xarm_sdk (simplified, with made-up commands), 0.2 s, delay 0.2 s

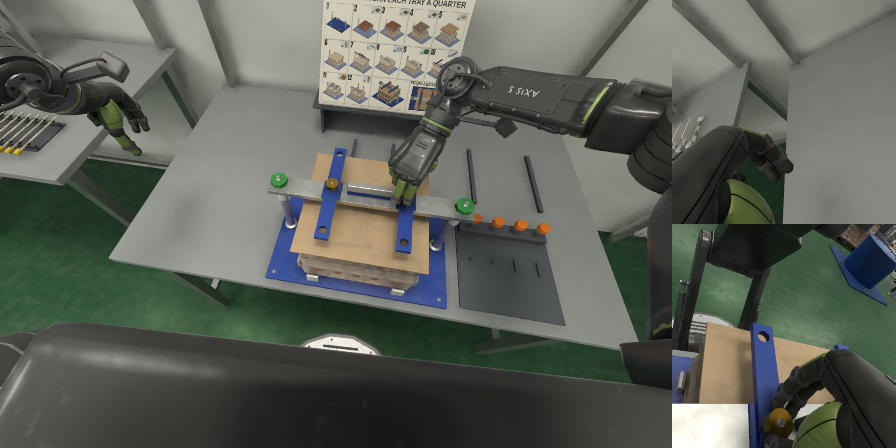R 452 -115 951, 0 -1 -100, -82 57 -1, 18, tips 13 30 124, 24 63 125, 6 63 124, -10 43 56, -22 41 51. L 456 437 1055, 0 0 -100, -94 -34 0, 51, tips 15 -14 124, 24 -80 125, 6 -80 125, -10 -40 66, -21 -39 60. Base. Camera 92 9 1413, 50 5 -86, 10 -99 0
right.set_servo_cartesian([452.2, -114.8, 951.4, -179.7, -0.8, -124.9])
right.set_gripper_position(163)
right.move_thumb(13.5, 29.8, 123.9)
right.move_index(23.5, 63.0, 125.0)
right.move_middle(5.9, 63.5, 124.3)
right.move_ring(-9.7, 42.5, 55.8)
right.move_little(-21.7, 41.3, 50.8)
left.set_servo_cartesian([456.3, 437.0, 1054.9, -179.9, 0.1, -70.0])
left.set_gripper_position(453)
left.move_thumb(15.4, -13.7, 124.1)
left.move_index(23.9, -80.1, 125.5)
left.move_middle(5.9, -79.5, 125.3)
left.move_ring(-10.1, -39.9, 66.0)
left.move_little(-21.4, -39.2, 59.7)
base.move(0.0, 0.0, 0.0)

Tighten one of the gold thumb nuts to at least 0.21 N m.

right.set_servo_cartesian([451.2, -114.1, 952.5, -179.7, -0.2, -137.8])
right.set_gripper_position(33)
right.move_thumb(19.4, 52.8, 115.9)
right.move_index(21.6, 53.0, 122.0)
right.move_middle(5.8, 57.1, 121.8)
right.move_ring(-9.9, 42.2, 56.0)
right.move_little(-21.1, 40.7, 51.4)
left.set_servo_cartesian([456.1, 437.3, 1054.7, -179.9, 0.1, -70.0])
left.set_gripper_position(451)
left.move_thumb(15.3, -13.9, 124.1)
left.move_ring(-10.2, -39.9, 66.1)
left.move_little(-21.6, -38.8, 58.9)
base.move(0.0, -0.1, 0.0)
